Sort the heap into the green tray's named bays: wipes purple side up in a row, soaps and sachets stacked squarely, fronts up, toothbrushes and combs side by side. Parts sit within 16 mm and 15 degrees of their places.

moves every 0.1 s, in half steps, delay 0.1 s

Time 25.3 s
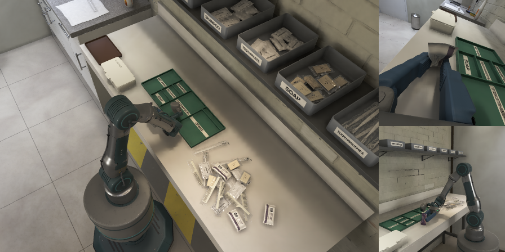C556 R450854521449538577584500555023e438751436

hold
hold
hold
hold
hold
R498498499
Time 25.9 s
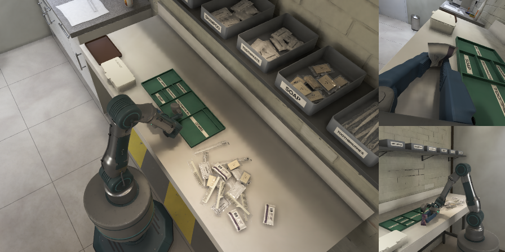C556 R450854521449538577584500555023e439752437

hold
hold
R501498496500500500529
R503498492
R503498490
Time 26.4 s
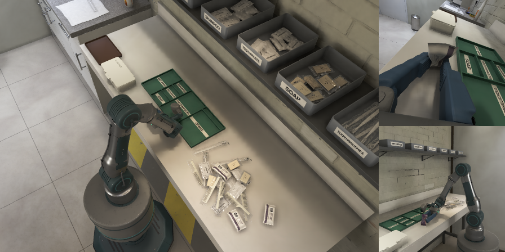C556 R450854521449538577584500555026e439752437

R503498490
R502498494
R500494497498500499500
R497472498483500490500
R496448495465498477500
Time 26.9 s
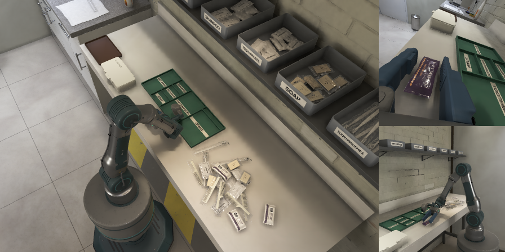C556 R451854520450539577584500555052e439752436

R489442488451498466500
R488456482440500461500
R489470478435502457500
R488480475433502456500
R485488473434502458500
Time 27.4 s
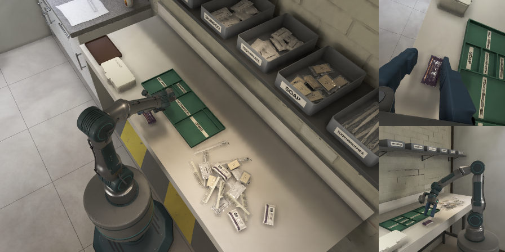C556 R448843516469584545583500556052e417748419

R487490472436502459500
R490490476445502463500
R493492481458500472500
R494496487477500485500
hold
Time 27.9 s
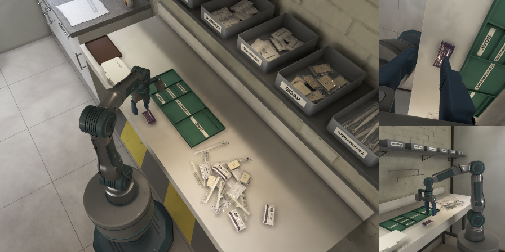C556 R446840511500600502583499555052e417748422

hold
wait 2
R499498497
hold
R501498496
hold
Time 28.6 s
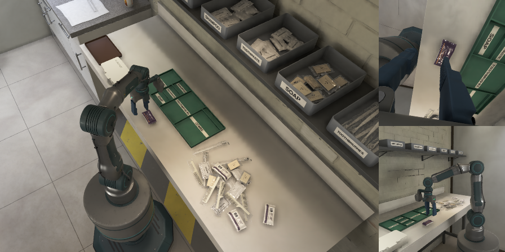C556 R446840511500600500584500555052e418748424

hold
hold
R516516506501504498500
R532536514503508495500
R541552517504510493500
R538552514505508492500
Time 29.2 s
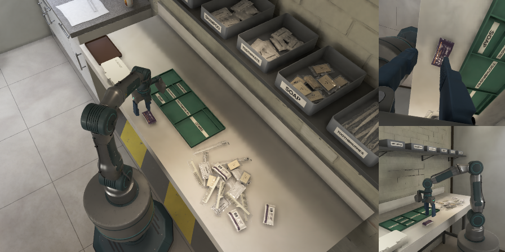C556 R449844512502600501585498553052e419748426

R527550509504506493500
R512546503503504495500
R504542500
R499538497
R499524497
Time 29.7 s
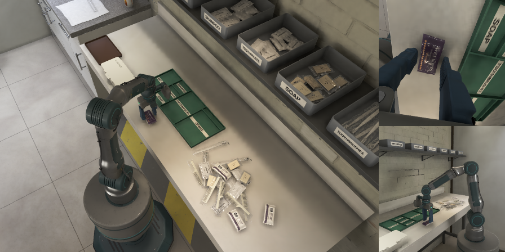C556 R455858514506600503587493548052e421749433

R499506497501500498472
R496496495
R492496493502500497500
R490498492
R490498492502500497500
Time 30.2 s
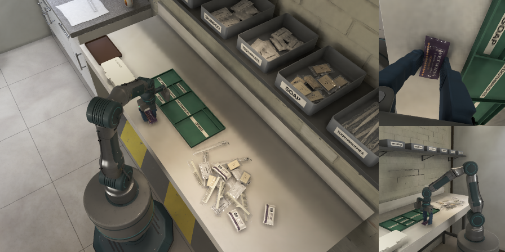C556 R454861514508600504587491548029e421749434

hold
hold
hold
R498466499
R498436503
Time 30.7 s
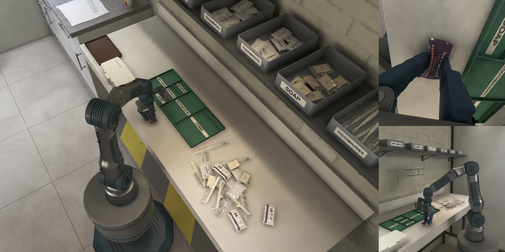C556 R453861513509599505587490548025e421749432

R497424526502498501500
R497434555
R497460588500496500500
R496486608500496500500
R494500619500496500500
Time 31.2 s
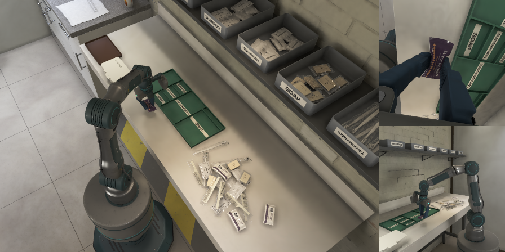C556 R453846524509599505586490550025e421749435

R493500619500496500500
R493498617502496501500
R494500614503496499500
R496504601503496499500
R496510585502496501500
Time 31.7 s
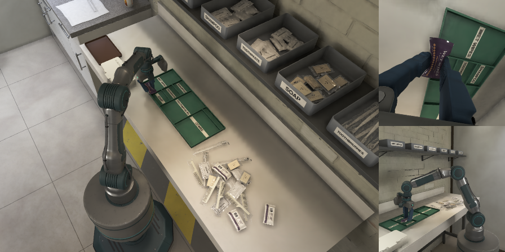C556 R451847555509600505584490553025e426758462

R498522556501496503500
R499534528500498504500
R499540509499500504500
R500538500499500504500
R499524497
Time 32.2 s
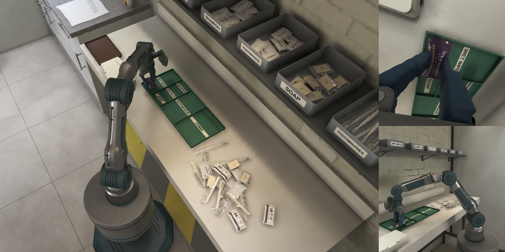C556 R451854569506600503584493555025e428766476

hold
hold
hold
R501498498498500503519
R503498499496500507500
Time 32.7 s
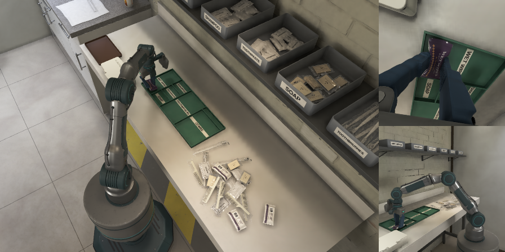C556 R451857569505600503583494555025e428766477

R504496501494500508500
R504494501494500508500
R503496499494500508500
R503498499494500508500
hold
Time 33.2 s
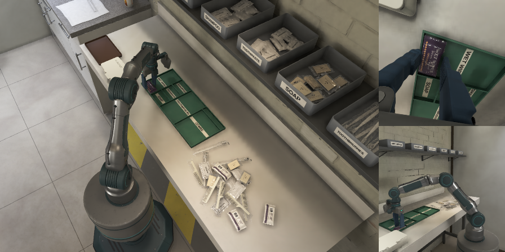C556 R452857569498600499584503555044e431769480

R499494497
R498474496502500497500
R496450495504502493500
R484430487504500493500
R473426480503500495500
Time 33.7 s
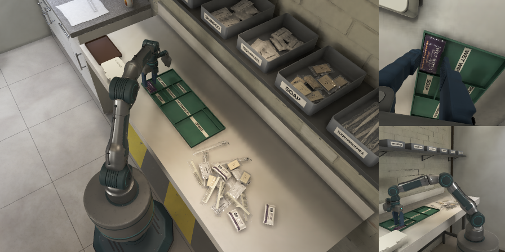C556 R452853570498600499584503554044e431769479

R468434476
R472446477
R483468486
hold
R499498497
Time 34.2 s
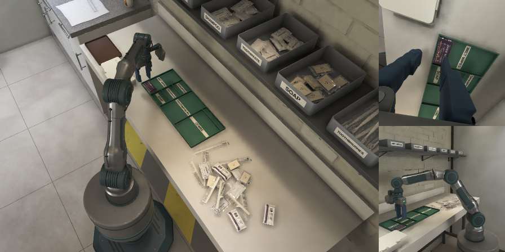C556 R446838565500600500584500554044e427763472

hold
hold
hold
R499496497
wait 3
B500496499
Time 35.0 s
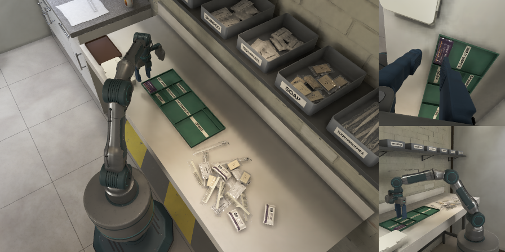C556 R446838565500600500584500554044e427763472

B499484498
B498469496
B497462495
B498467495
B499482497
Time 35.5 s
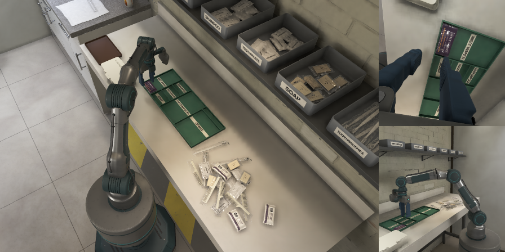C556 R453837555500600500584500553044e433763462

hold
hold
hold
hold
hold
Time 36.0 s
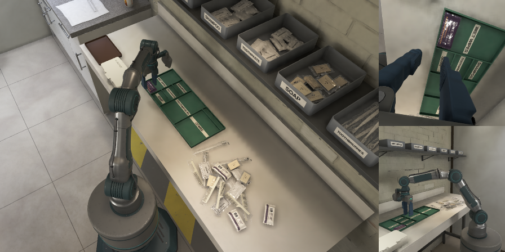C556 R455838552500600500585500553044e435763459

hold
hold
R519496470500504500508
R542496441500508500500
R563494417502510501500
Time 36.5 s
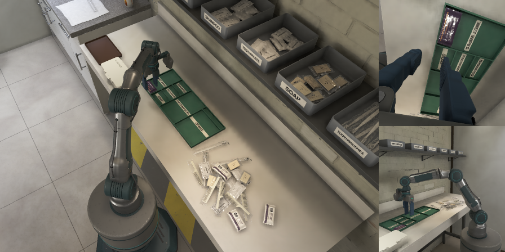C556 R458838548500600499586500552050e435762457

R572496406500512500500
R576496399500512500500
R576496398499512497500
R575494397499514497500
R576496399498514499500
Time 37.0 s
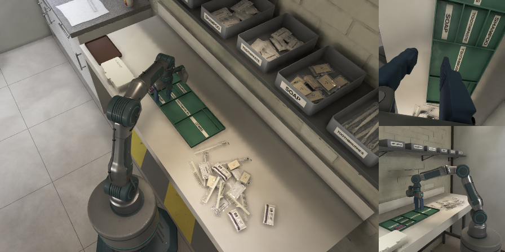C556 R477837524500600501591500542052e438754440

R577496399498512499500
R578496398498512499500
R578496397499514497500
R577496397499514497500
R577496398498514499500
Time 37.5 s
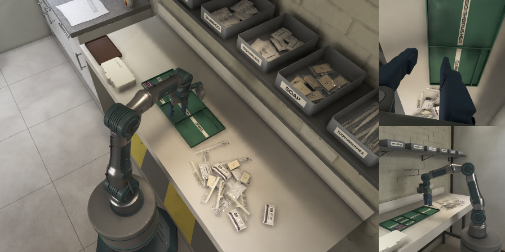C556 R497837498500600501595500531052e439751426

R578496399498512499500
R577496399499512498500
R577494398499514498500
R577494397499514498500
R579496398497512497500
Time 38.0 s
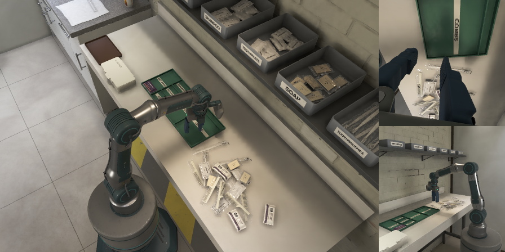C556 R516836472499600501598500519052e440750418

R578496399496512497500
R578496400498514500500
R578496398498514500500
R578496398498512498500
R577496401498512498500
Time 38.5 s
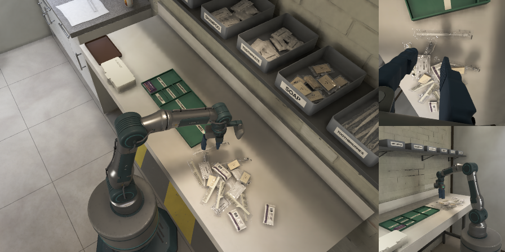C556 R536836446499600501600501508052e448751415

R577496399498514498500
R577496400496514498500
R576496400496514498500
R578496400498512498500
R577498398498512498500
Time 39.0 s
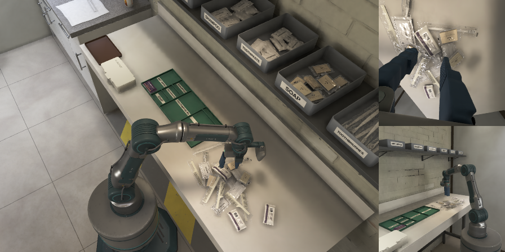C556 R557836420500600501600500496052e461755410

R577498398498512500500
R575496401498514498500
R575496401498514498500
R575496401498514498500
R577496402498512498500
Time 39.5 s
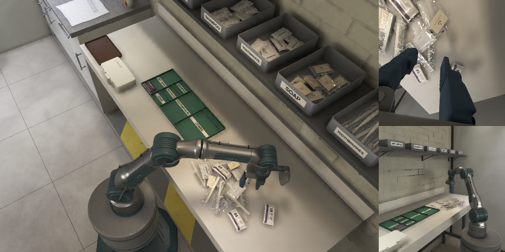C556 R576835393499600501599501484052e480764402

R573496404498512498500
R560496419498510498500
R544498439500508498500
R524498470
hold
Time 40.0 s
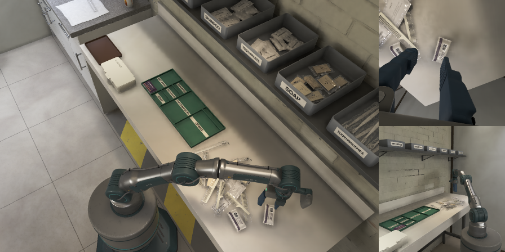C556 R592835373500600501597500475052e499782391

hold
hold
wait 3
R497498503
hold
R497496503
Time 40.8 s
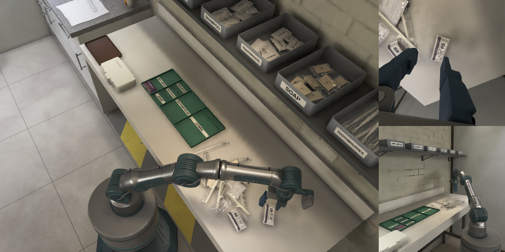C556 R593835373500600500597500475052e500784391

hold
hold
R501512498478502503505
R506526492454502507500
R513540495435500511500
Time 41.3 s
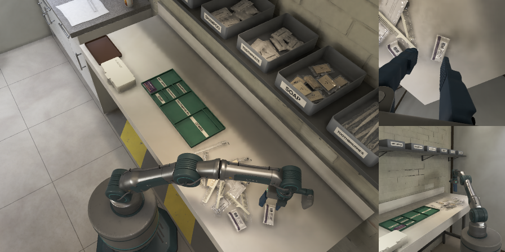C556 R593836372499600495597499475052e501784392

R515544488424498511500
R515546488426498511500
R512544491436498509500
R506546492458498505500
R501548498478498502500
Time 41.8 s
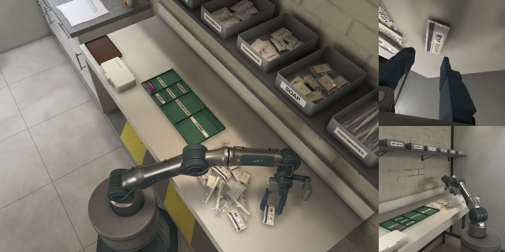C556 R597848370491580441597494478057e508792407

R495544497
R492538502498500501465
R492522502
R494506502500500500500
R496496501
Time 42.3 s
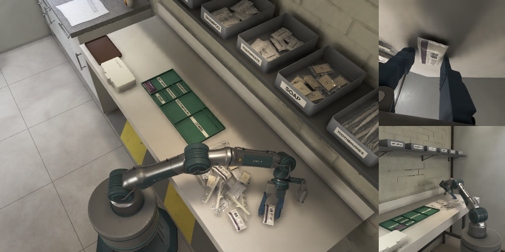C556 R597859369490574434598494479057e509794409

hold
hold
hold
hold
hold
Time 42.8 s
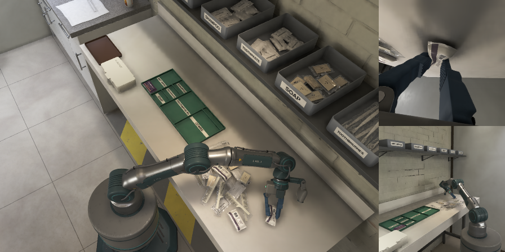C556 R597859369491574434598494479023e509794409

hold
R498464501513502501500
R493428504525506501500
R476408519535504501500
R457418541535500501500
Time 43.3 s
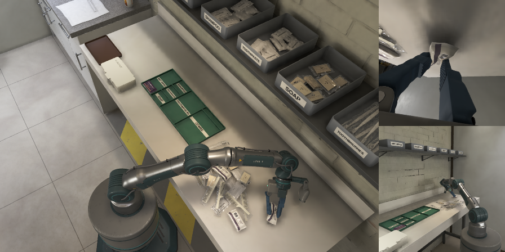C556 R597852370489579440597496477022e509793407

R433446567531492498500
R416478585524488496500
R423494577516490496500
R459496541508494498500
hold
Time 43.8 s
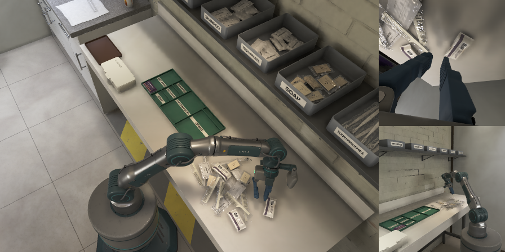C556 R581841386493591460598499482022e491773408

R500500498
hold
hold
R526506485486506498535
R556518470469512499500
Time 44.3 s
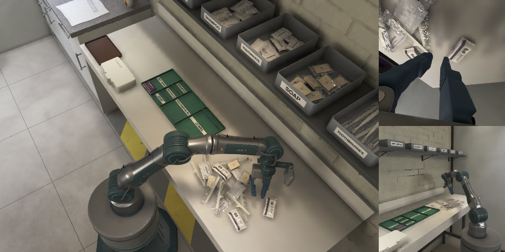C556 R580841387493592461599500483022e489772409

R580534460460516502500
R581536457458518503500
R557540466468514502500
R530544482479508500500
R508540493489502499500
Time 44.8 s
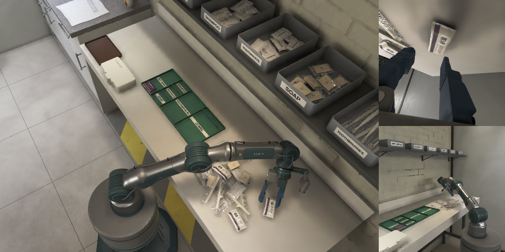C556 R598850378485577438596495472057e511798412

R501542497
R497528499
hold
hold
hold
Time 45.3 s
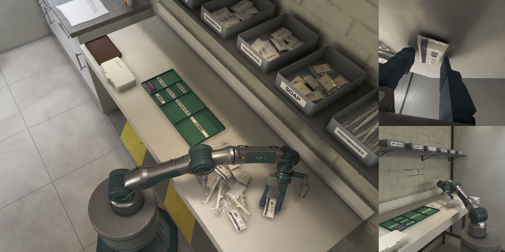C556 R599858377485574434595494471057e514802413

R498498501
R498502501
R496506501
R496506500
R496506499
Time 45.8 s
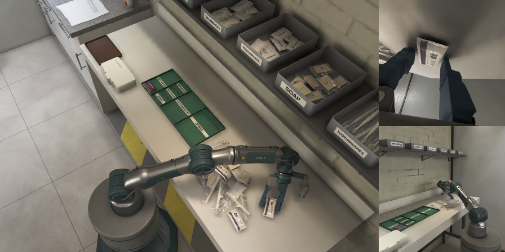C556 R599859377485574435596494471057e514803413

R497506499
R496496501
hold
hold
hold
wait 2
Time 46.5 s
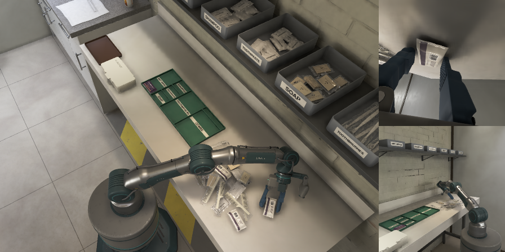C556 R599859377485574435596494471057e514803413

R496496500
R494496500499500498464
R492496501
hold
hold
hold
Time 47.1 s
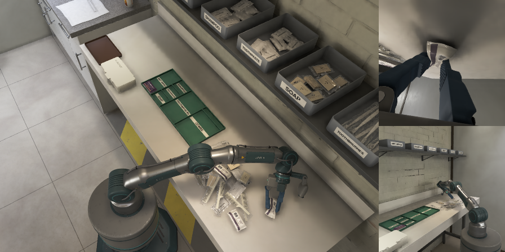C556 R598859377486574434595493471022e513801413

hold
hold
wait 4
R496496500
hold
hold
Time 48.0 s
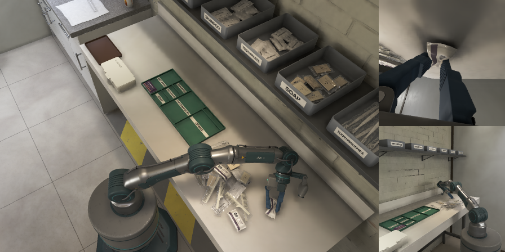C556 R598859377485574434595493471022e513801413

hold
R496464501513502500500
R493430505525504499500
R478408516533504498500
R460416536535500498500
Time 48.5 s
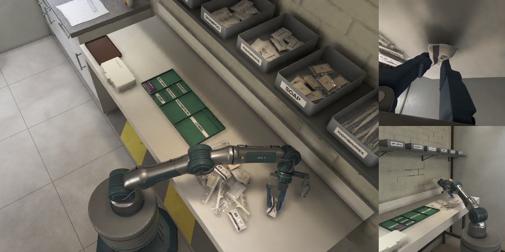C556 R598852377485579441595495469021e513800411

R441444555528494496500
R426476569521488495500
R417496581518486496500
R410498584518486497500
R407498588520484497500
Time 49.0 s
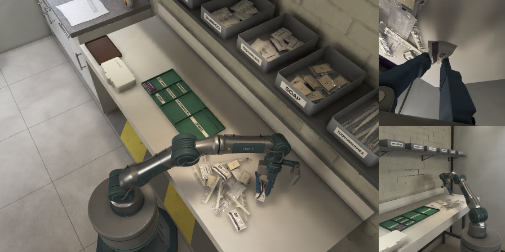C556 R583841392490591460597499475021e495777411

R406496589519484496500
R406496590520484498500
R406498591520484499500
R408498591520484499500
R407496590520484500500
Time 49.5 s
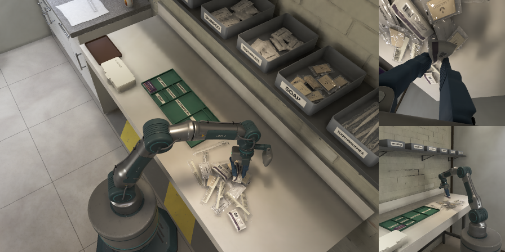C556 R560842415498597474599499489021e469759414

R409496589520484500500
R408496588520484501500
R408496590522484502500
R407496591522484502500
R406496590520484503500
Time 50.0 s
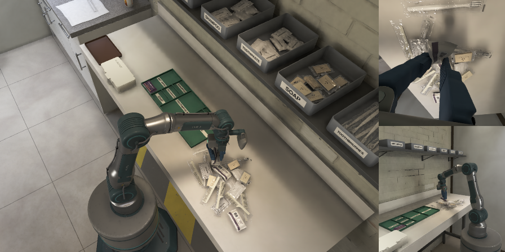C556 R536842438501600491600499504021e448751414

R407496592520484503500
R408498591522482504500
R408498591522482505500
R408496590519484505500
R409496590519484506500
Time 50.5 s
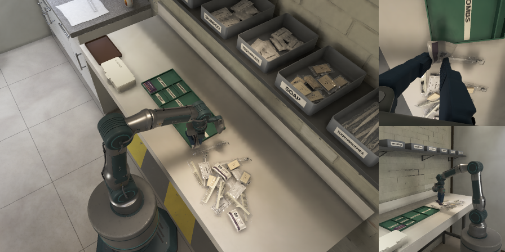C556 R512842462500600508598499519021e433748411

R408496590521482507500
R407496590521482507500
R407496590521482508500
R408496590520484509500
R410496591520484509500
